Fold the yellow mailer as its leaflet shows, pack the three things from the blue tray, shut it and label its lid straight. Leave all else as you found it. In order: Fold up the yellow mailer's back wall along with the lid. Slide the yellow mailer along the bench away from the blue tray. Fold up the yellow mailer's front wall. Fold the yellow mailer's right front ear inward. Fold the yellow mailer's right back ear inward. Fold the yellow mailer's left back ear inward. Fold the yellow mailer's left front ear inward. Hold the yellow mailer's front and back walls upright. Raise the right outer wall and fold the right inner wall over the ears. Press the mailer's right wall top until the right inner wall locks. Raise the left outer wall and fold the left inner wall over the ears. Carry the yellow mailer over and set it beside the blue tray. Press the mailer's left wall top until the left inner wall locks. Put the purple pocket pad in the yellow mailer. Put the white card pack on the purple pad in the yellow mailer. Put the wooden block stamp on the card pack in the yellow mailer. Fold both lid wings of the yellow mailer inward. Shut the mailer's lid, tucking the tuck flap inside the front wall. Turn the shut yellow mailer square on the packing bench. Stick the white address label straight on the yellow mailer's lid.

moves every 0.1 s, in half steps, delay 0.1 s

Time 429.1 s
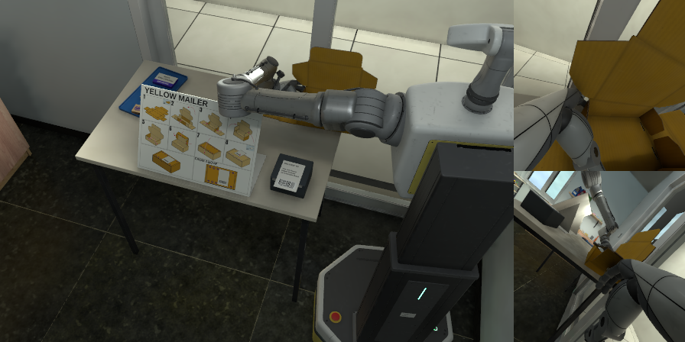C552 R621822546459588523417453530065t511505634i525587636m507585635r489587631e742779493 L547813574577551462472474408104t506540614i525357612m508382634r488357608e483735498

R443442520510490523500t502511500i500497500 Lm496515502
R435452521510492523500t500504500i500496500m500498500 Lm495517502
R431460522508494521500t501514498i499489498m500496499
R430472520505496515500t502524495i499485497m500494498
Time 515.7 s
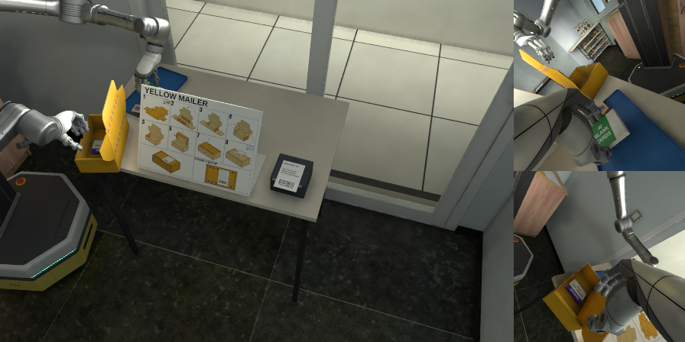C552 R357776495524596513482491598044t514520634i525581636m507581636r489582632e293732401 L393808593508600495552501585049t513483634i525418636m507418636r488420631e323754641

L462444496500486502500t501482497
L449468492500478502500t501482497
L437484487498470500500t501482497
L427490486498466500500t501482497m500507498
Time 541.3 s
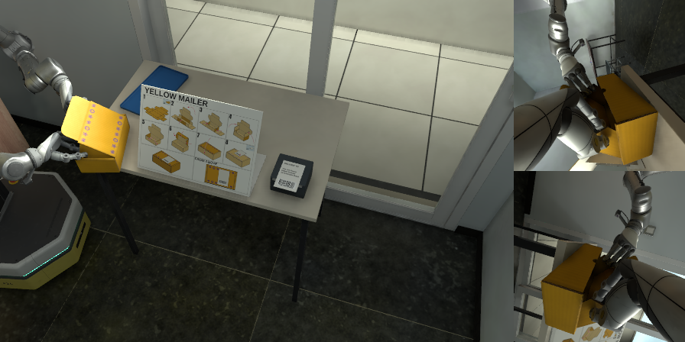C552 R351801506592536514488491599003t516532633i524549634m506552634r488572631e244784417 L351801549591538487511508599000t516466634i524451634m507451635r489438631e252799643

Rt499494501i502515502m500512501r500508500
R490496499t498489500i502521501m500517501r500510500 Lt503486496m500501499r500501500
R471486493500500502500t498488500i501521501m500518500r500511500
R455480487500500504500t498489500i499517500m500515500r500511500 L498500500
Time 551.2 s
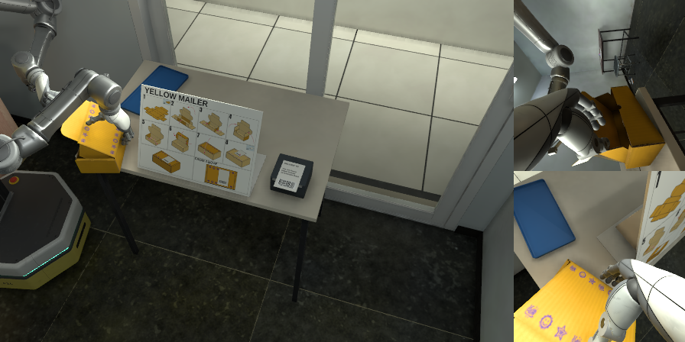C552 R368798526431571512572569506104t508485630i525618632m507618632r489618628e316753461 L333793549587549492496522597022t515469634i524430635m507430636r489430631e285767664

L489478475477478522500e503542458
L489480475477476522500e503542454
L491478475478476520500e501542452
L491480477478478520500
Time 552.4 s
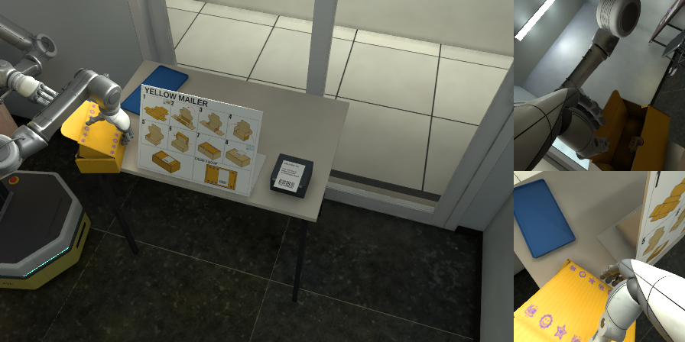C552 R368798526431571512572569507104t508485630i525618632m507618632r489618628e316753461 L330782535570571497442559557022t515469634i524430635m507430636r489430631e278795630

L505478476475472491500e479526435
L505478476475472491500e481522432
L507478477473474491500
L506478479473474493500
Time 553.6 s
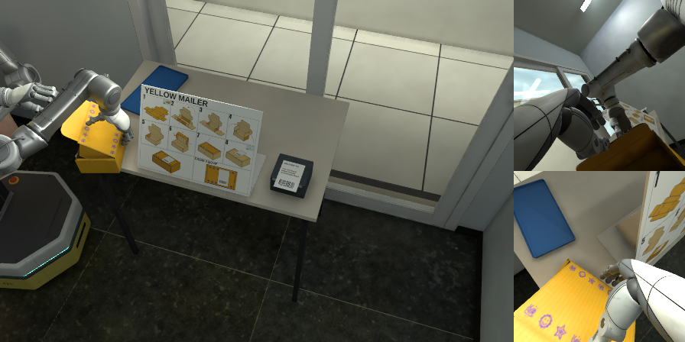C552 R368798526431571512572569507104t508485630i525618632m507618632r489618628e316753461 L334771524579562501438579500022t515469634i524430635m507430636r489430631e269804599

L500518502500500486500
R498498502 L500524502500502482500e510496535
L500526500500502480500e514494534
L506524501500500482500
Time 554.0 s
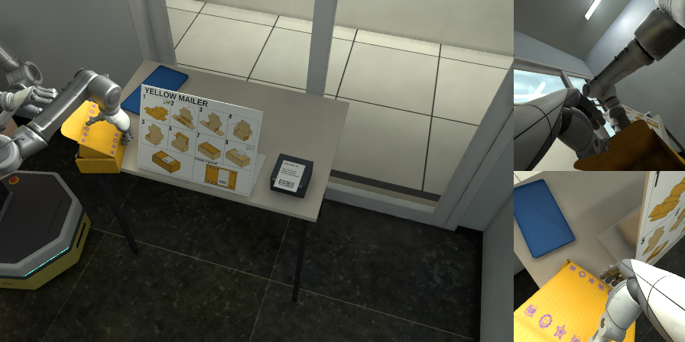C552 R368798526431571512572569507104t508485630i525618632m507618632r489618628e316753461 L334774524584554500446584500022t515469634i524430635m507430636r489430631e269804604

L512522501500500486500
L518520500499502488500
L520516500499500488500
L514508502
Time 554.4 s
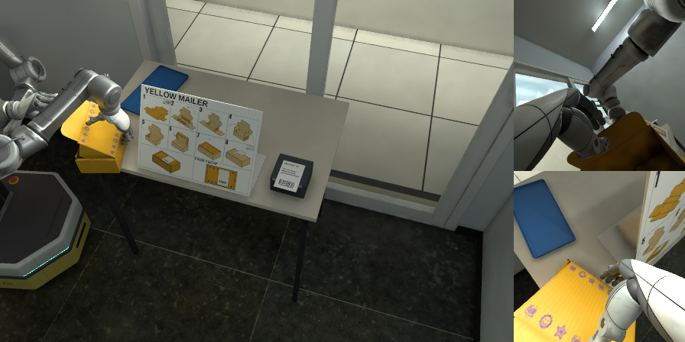C552 R368798526431571512572569507104t508485630i525618632m507618632r489618628e316753461 L337779524590544500456590500022t515469634i524430635m507430636r489430631e272803608

hold
hold
hold
hold
L498500500500502496500t500499500m499503499r500502500
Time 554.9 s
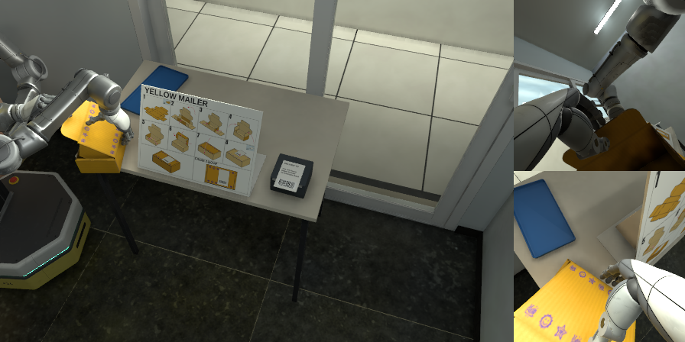C552 R368798526431571512572569507104t508485630i525618632m507618632r489618628e316753461 L340780524591541500459591500022t515469634i524430635m507430636r489430631e273802609

L496502500501502490500t501496500i500504500m499506499r500505500
L496502500500500486500m500505500
L498502500500500484500t501496500i500504500m500504500r500505500
L498500500500500486500t501496500i500504500m500504500r500505500
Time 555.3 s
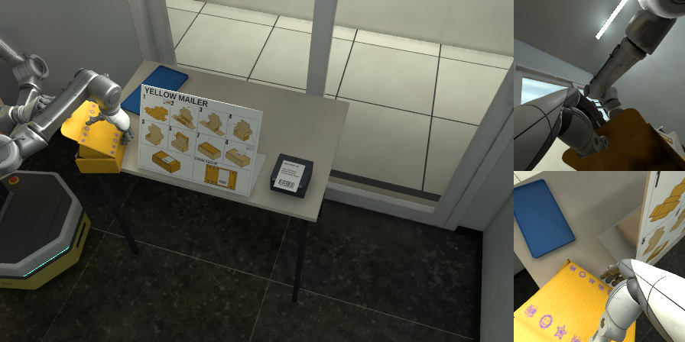C552 R368798526431571512572569507104t508485630i525618632m507618632r489618628e316753461 L339781524593536500464593500015t516466634i524433635m506435635r489434631e274802610

L498500500499500488500i500504500m500505500r500505500
L498502500500500486500t501496500i500504500m500505500r500505500
L500502500500500480500t501496500i500504500m500505500r500505500
R498498500500500502500 L500504500501500474500i500504500m500505500r500503500
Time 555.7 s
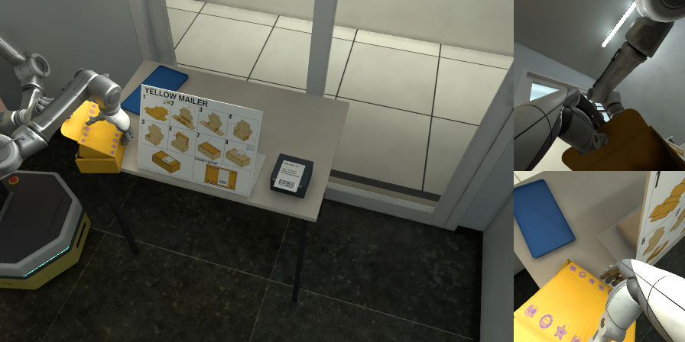C552 R368798526431571512572569507104t508485630i525618632m507618632r489618628e316753461 L339781524597525499475597500006t517461634i524438635m506440635r489440632e276801611

R500498498500500504500 L502504500501500470500t500501500i500505500r500500499
R502496498500500504500 L502508500499500470500i500505500m500500499
R502496498499500506500 L502512502499500472500t501493498i500502499m500503498r500502499
R500496498499500506500 L502512500499500472500t502480493i498508496m500506497
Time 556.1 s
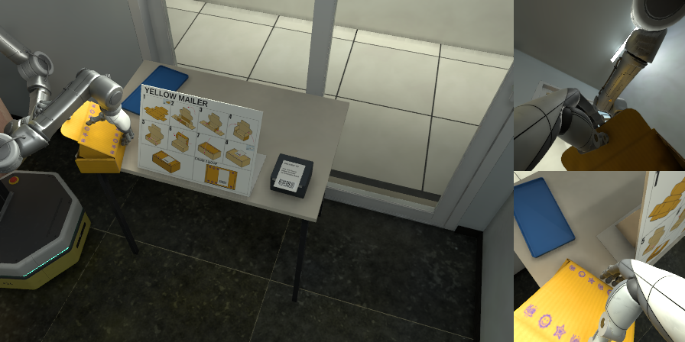C552 R368798526429570512571571506104t508485630i525618632m507618632r489618628e317752461 L340781524600505500495600500003t516462634i525442636m506443636r488440631e280799611

L502514500499500472500t504469487i497514493m499509496r500504499
R500498500500500502500 L500516500501500474500t504468486i497517492m499511495r500506498
R498498500 L500518500501500474500t503470486
L502524502499500476500t503471486r501507497
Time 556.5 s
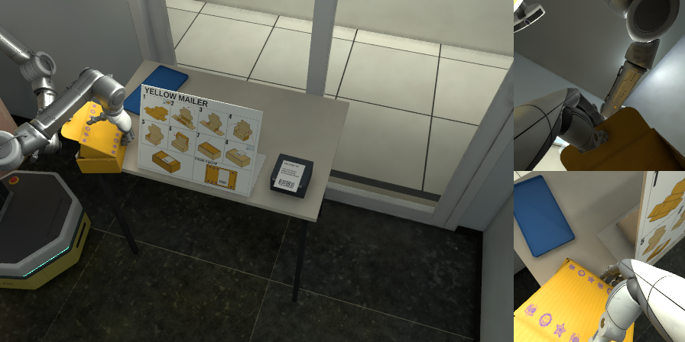C552 R369797525427567512568573506104t508485630i525618632m507618632r489618628e318751463 L340784524598482499518598500000t517458634i526442635m506443636r488440632e284797607

L504532500498500482500t503471486m499511494
L510538501t503472487m499512494
Rm500498501 L512538501500500502500t503474488i495517492r500507497
Ri500499501m500497501 L512530501501498512500t502474488m499513493
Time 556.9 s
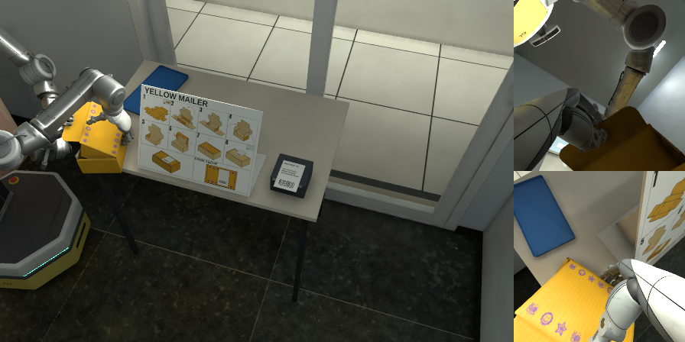C552 R369797525427567512568573506104t508485630i525618632m507620632r489618628e318751463 L340789524596471499529596500000t518455633i526442635m506442636r489441631e284797604

L512520501500498516500t503473487r500504498
Ri500498501m500497501 L512514503500500518500t503472487i498515493m499512494r500503499
L510510503500500516500t503471486r500502500
Rm499496501 L508506503499500512500t503471486r500501500
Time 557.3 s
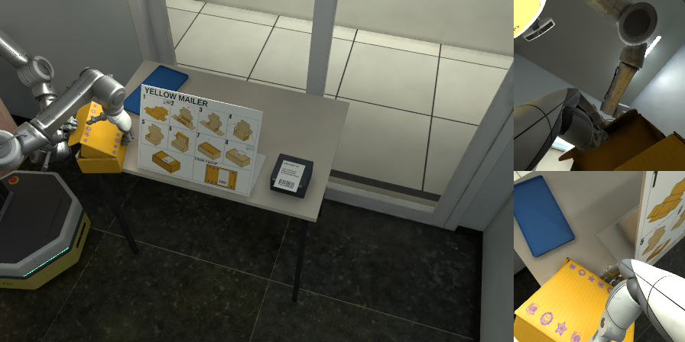C552 R369797525427568512568573506104t508485630i525618632m507619632r489618628e318751463 L341794524598479499521598500000t517458634i524444634m506443635r489443630e282799604

Lt503470486r500501500
Lt503470486r500502499
Ri500498500m500495501 Lt503470486
Lt502477490i497511495m500510495r500502500
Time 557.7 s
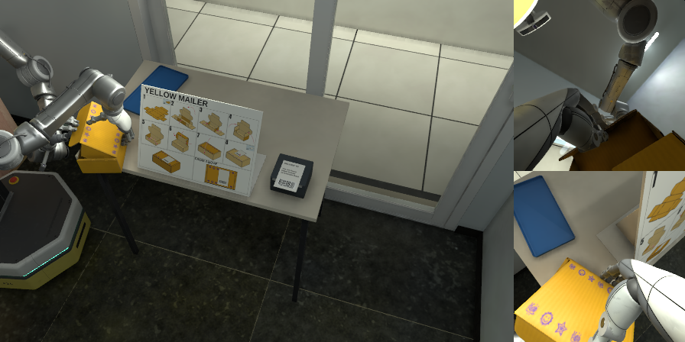C552 R369797525427568512569573506104t508485630i525618632m506619632r489618628e318751463 L341795524598482499518598500000t517458634i525444634m506442636r489443631e281799604

L504504502501498506500t501492498i499504499m500504499r500501500
Rm499495501 L502504500501496510500t500501500i501500500m499500500r500499500
Ri500498501 L500504500499496512500i501500500m500499500
L498504500499498512500t500500499i500500499r500499500e496502502
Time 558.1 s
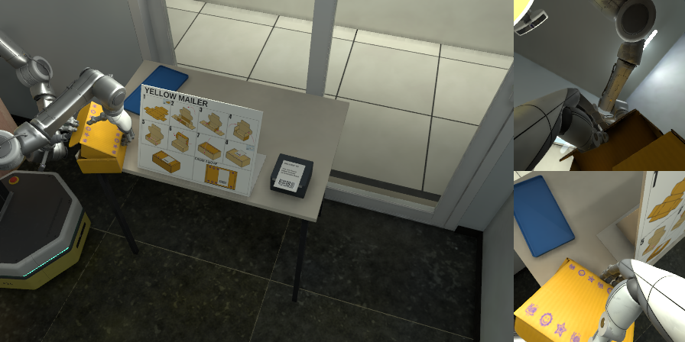C552 R369797525427568512568573506104t508485630i525617632m506618632r489618628e318751463 L341795524599486501514599500003t517460635i526442635m505441636r489442631e280799604

L498506500500500514500i499500499m500500499r500499500
L500508500500500516500t500502499i499499499m500498499r500497500
Rm500496501 L502508500500500516500t499506500i500494500m500494499r500494500
Ri501499500 L504508500500500514500t498510500i500490500m500490499r500486500
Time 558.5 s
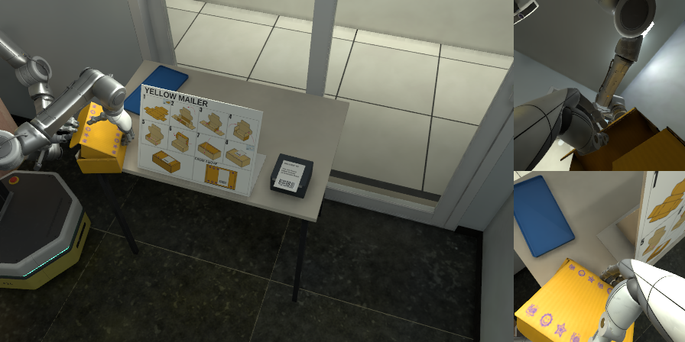C552 R369797525427568512568573506104t508485630i525617632m506618633r489618628e318751463 L341797524600496501504600500011t516463634i526437635m506435635r489438631e278800606

L504508500498500516500t499507501i499489500m501491499r500490500
L504506500498498516500i498492500m501494500r500495500
Ri500500501 L506504503500498518500i498496500
L506504501500500518500
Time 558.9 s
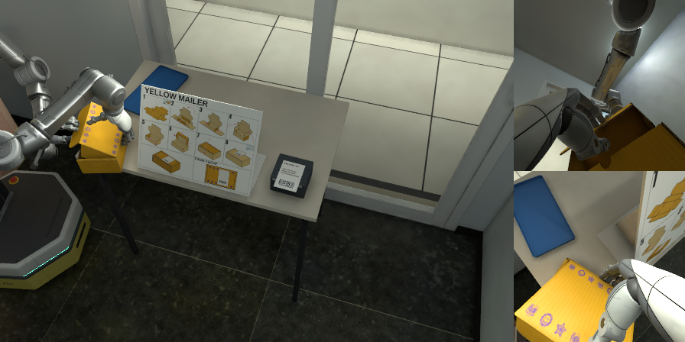C552 R369797525427568512568573506104t508485630i525617632m506618633r489618628e318751463 L342799524600507502493600500029t515470634i524425635m507424635r489428631e276801606

Rm500495501 L508504501500500518500m500503500
Ri499499500 L508504501500500520500i500502500m500504500
L508502501500500520500i501504501m500505501
L506500501500500518500m500506500
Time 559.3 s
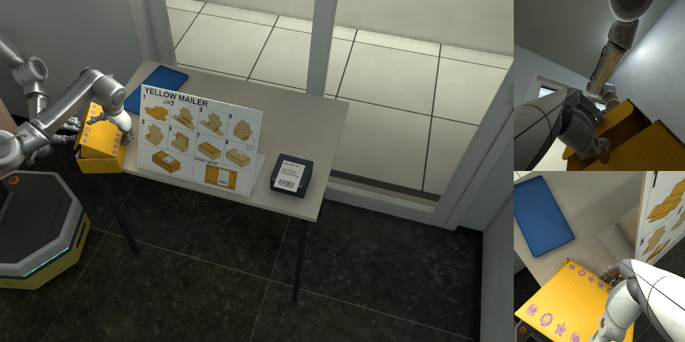C552 R369797525427568512568573506104t508485630i525617633m507618633r489618628e318751463 L342800524598518501482598500029t515470635i524426635m507424635r489429631e274802607

L506498501500500518500i501503500m500506500
Ri500499500 L506500503500500518500m500506500
L504500500500502518500m500506499
L504498500500500520500
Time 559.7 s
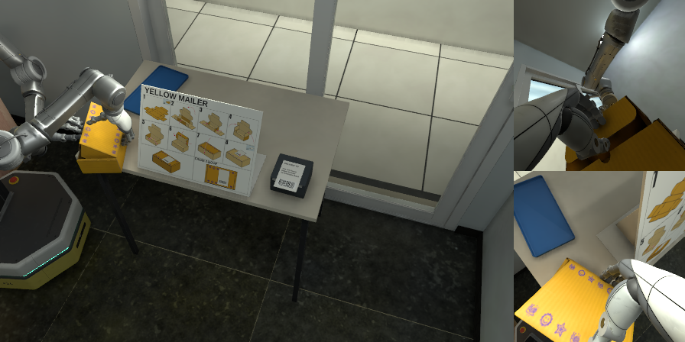C552 R369797525427568512568573506104t508485630i525617632m507618633r489618628e318751463 L343800524595530501470595500025t515470635i525429635m507428636r489429631e272803608

L506498501500500518500
L506498501500500516500m499500500
Lm500498500
L502502502499500506500m500497501
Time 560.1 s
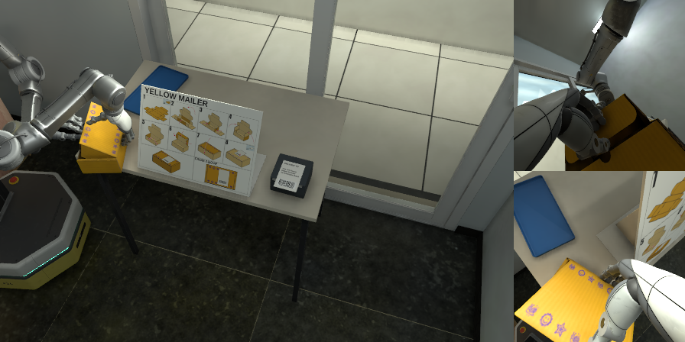C552 R369797525427568512568573506104t508485630i525617632m507618633r489618628e318751463 L344800524591541501459591500023t515470635i525429635m506432635r489429631e270804609

hold
Lm500499500
R496498500500500500500 Lt500497500i500501500m500502500r500501500
R496500502501500494500 L504504500t501494500i500504500m500505500r500505500
R494502501499498488500 L506506501t501494500m500505500
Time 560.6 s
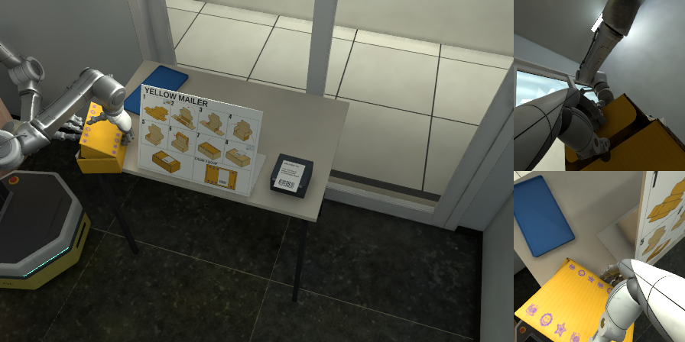C552 R369797525427568512569572506104t508485630i525617632m507618633r489618628e318751463 L344800524591542501458591500024t515469635i525429635m507430635r489429631e269804609

R492504501500498484500i500501500 L506508503t501494500i500504500m500505500r500505500
R492504503500498482500i500501500 L506508503t501495500i500504500m500505500r500505500
R492504501500498482500 L506508503t501495500i500504501m500505500r500505500
R492504501500500482500m500498500 L506506501t501495500i500504501m500506500r500505500
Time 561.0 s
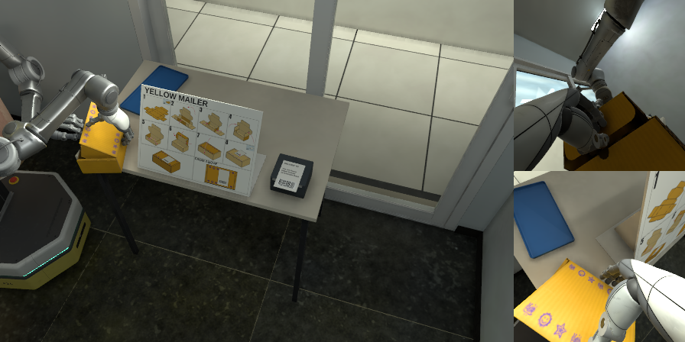C552 R368799526435576511576564507104t508485630i525618632m506615633r489618628e315754459 L345801524591542501458591500010t516462635i525435635m507437636r489435631e270804609

R490506501500500484500m499500500 Lt501495500i500504500m500506500r500505500
R488508501502500482500m500503499 L502504502t501495500i500505500m500505500r500505500
R488508501502500482500 Li500503501r500505500
R488510501500500482500m501503500 L500500502t500499500r500503500
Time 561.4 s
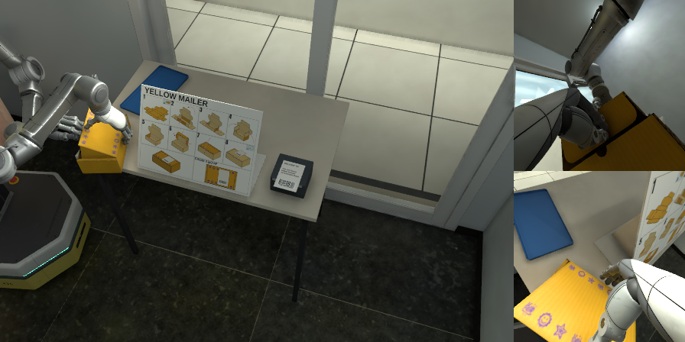C552 R367800526446583511584554508104t508484630i525618632m506615633r489618628e312757454 L345803524591542501458591500000t517456635i524444634m507444635r489442631e270804609

R488510501500500482500 L498498500t501493498i500498500m500501499
R488510501502500484500m500501500 Lt501494498
R492506501501500488500 Lt501493498
Rt500501501 Lt501492498i500499501
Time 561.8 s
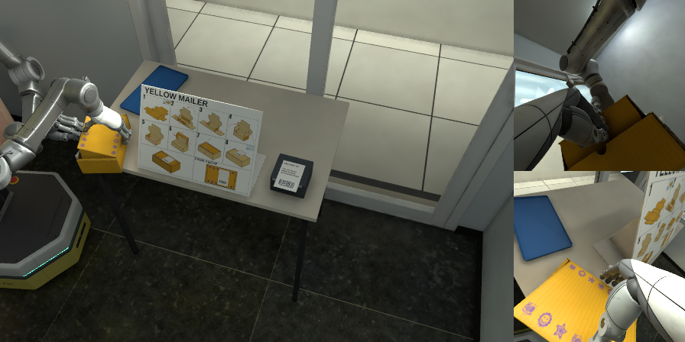C552 R366802526456589511590543508104t508484630i525618632m507618633r489618628e309761450 L345803524591542501458591500000t517457635i524446634m506447634r489445631e269804609

hold
Lt501493498i501498501
Rt500502500 Lt501495498
hold
Lt501494498
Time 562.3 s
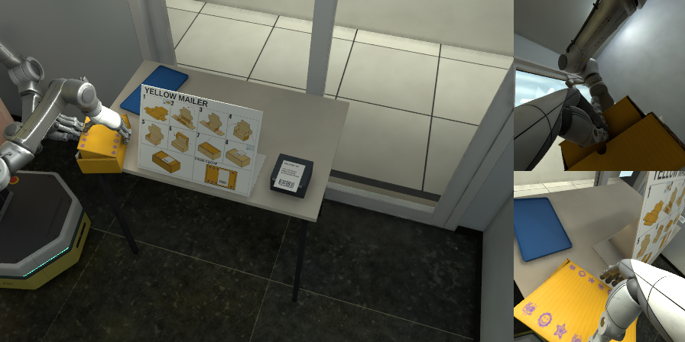C552 R366802526457590511590542508104t508484630i525618632m506618633r489618628e308761450 L345803524591542501458591500000t517457635i524446634m506447634r489445631e269804609

hold
R496508500501502492500 L492496501
R494512501502502484500t500502501 L476494501t501494498e496502502
R492514501502500478500t500503501 L464494500i501497501
R492514499501500474500e474520477 L460494500
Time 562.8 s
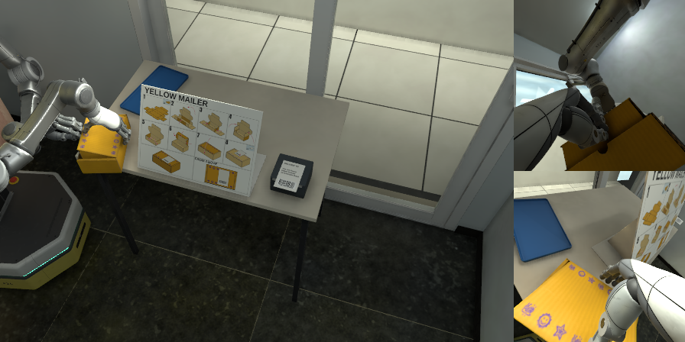C552 R366803526462592511592538508104t508484630i525618632m506618633r489618628e307763449 L342803524591542501458591500000t517456635i525446634m507446634r489445631e268804609

R490516499501502472500 L456492501
R490516499503502472500t501505501 L456494501
R490516501503500476500 L466496500i499501499
R494512501502500480500 L476496499t501496499i499502499
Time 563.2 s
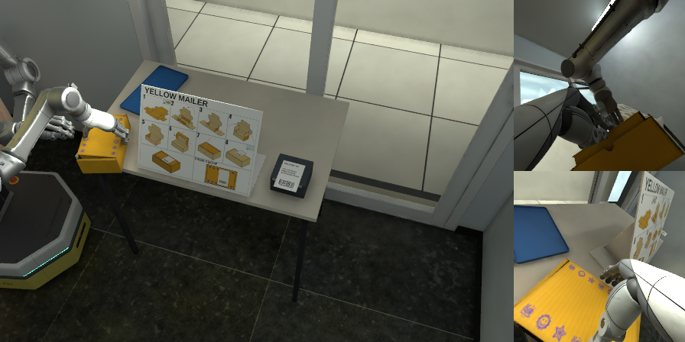C552 R365805526479597513598520508104t508484630i525618632m506618633r489618628e301767444 L333802524591542501458591500000t518455634i526443635m507445635r489445631e264805610

R496510502502500484500 L484496500
R496510500502500486500t500503501 L488496501
R496508500501500488500 L490498501
R496506500501500490500t500502501 L492498501t501495499
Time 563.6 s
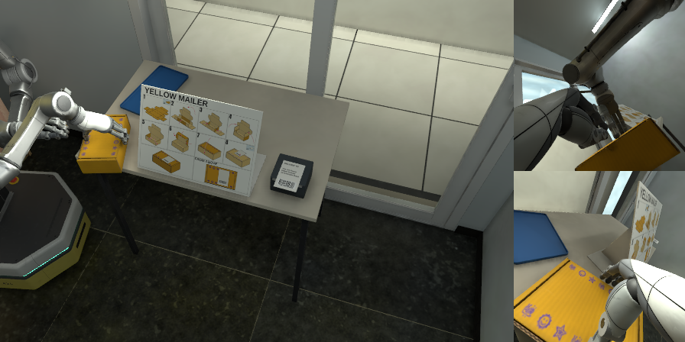C552 R365807526491599514599508508104t508486630i525618632m506618633r489618628e297771442 L330801524591543501457591500000t518454634i525443635m507445635r489445631e261806610

R498506502501500492500 L494498501
Rt500501501
R498506500
hold
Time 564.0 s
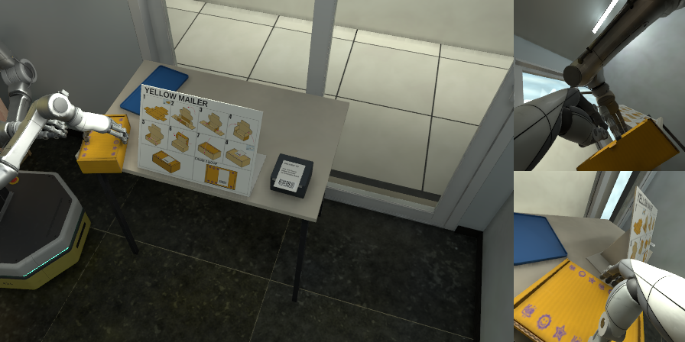C552 R365808526495599514600504508104t508486631i525618632m506618633r489618628e295772442 L328801524591542501458591500000t518454635i525443635m507445635r489445631e261806610

Rt500501500
hold
R498502500t500499499i500502499m500502499r500502499
R498490500t499495497i500505497m500505497r500506497
R498482500t499489495i500508494m500508494r500509495
R496484502498502498500t498486494i500510492m500510492r500509494
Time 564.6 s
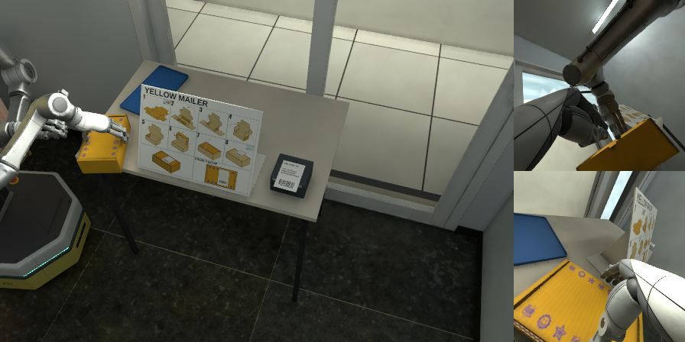C552 R364807526495599514600504508104t508482629i525621630m507621631r489622626e295772442 L329801524591543501457591500000t518454635i525443635m507445635r489445631e261806610

R494492501496504498500t499488494i500511492m500511492r500507494
R494498501496504498500t499490492i500511492m500511492r500507493
R492500501i500507494m500507494r500508493
R492502501496502498500
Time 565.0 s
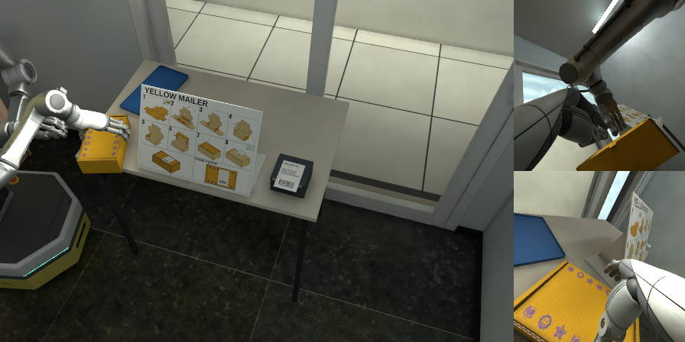C552 R363805526497599513600502506104t507475626i525635619m507636619r489634617e296773442 L329801524591542501458591500000t518454635i525443635m507445635r489445631e261806610

R494502501496504498500
R494500501496504500500
R494500501
R494500501498502498500t500499499
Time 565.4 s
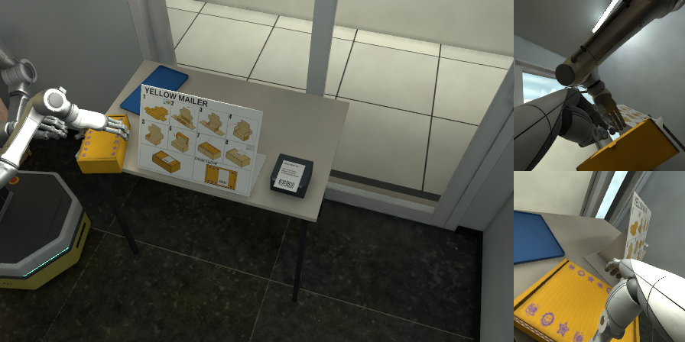C552 R362806526498599510600502504104t506466618i525636618m507637618r489637614e295773443 L329801524591542501458591500000t518454635i525443635m507445635r489445631e261806610

R492504501496504498500
R494514501
R498526502e496504500
R498530500
